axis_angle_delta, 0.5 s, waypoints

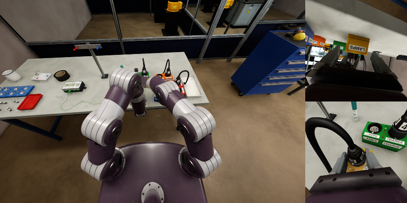R 641 139 88, 62 44 -65, 58 -81 0, 54. L 506 107 61, 85 19 -50, -23 97 -2, 94. Camera 16 -1 695, 58 -1 -82, -2 -100 0

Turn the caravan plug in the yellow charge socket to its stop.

right position: 0.0 0.0 0.0; rotation: 0.61 -0.31 -0.73 0.1; gripper: 4.4
left position: -1.7 -0.4 1.0; rotation: 0.22 -0.11 0.97 0.1
